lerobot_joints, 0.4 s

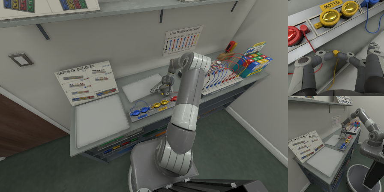R joints 34 54 15 76 -26 92 -119, 573 -177 854, -31 37 -87, 41 88 23, 8, tips 0 -18 158, 30 106 172, 0 14 161, -30 102 174. Torso joints 728. Base. Camera 13 139 1591, 61 -15 -78, -24 -97 0
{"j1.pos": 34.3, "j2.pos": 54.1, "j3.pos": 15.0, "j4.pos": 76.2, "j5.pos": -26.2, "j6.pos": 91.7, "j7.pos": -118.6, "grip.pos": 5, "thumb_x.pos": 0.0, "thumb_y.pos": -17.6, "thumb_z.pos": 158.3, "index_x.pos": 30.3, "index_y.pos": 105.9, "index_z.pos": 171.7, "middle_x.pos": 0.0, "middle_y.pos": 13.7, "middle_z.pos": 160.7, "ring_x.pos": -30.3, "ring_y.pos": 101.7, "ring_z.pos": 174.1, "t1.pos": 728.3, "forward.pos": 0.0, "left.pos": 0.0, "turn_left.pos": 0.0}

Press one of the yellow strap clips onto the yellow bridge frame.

{"j1.pos": 31.3, "j2.pos": 59.2, "j3.pos": 14.5, "j4.pos": 68.6, "j5.pos": -34.8, "j6.pos": 104.2, "j7.pos": -128.3, "grip.pos": 0, "thumb_x.pos": 0.0, "thumb_y.pos": -12.4, "thumb_z.pos": 155.2, "index_x.pos": 30.3, "index_y.pos": 108.0, "index_z.pos": 170.7, "middle_x.pos": 0.0, "middle_y.pos": 4.9, "middle_z.pos": 156.3, "ring_x.pos": -30.3, "ring_y.pos": 107.7, "ring_z.pos": 169.8, "t1.pos": 728.3, "forward.pos": 0.0, "left.pos": 0.0, "turn_left.pos": 0.0}
